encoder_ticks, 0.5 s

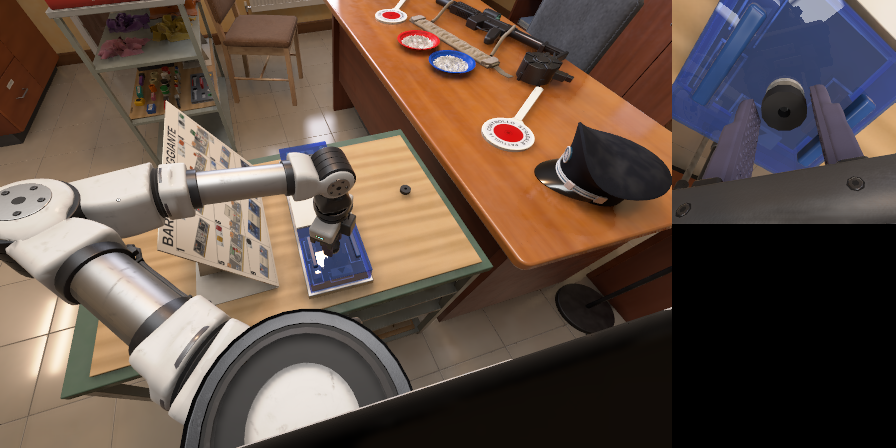R joints -50 95 99 136 93 80 -137, 559 -97 108, 0 0 -100, 78 -63 0, 39. Torso joints 609. Base. Camera 239 -18 668, 54 -15 -83, -26 -97 0
1477,3134,3177,3594,3104,2955,492,39,609,0,0,2048

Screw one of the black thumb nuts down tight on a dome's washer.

1477,3132,3177,3594,3105,2956,370,0,609,0,0,2048
